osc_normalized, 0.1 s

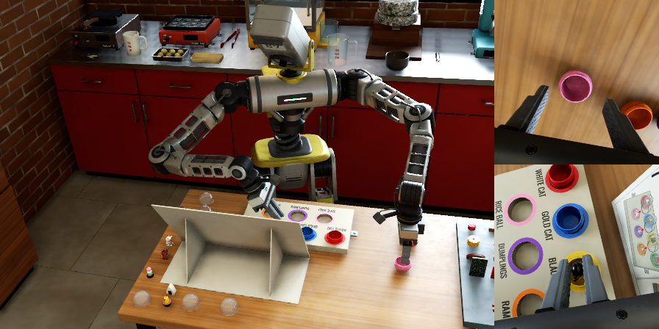R 382 -102 926, 18 50 -85, 94 -34 0, 17. L 579 238 907, 0 0 -100, -97 26 0, 68. Base. Camera 1750 -257 2034, -83 4 -55, 9 99 -7

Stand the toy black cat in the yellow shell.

[-0.003, -0.001, -0.049, 0.000, 0.000, 0.000, 0.88, 0.000, 0.000, 0.000, 0.000, 0.000, 0.000, -0.24, 0.000, 0.000, 0.000]
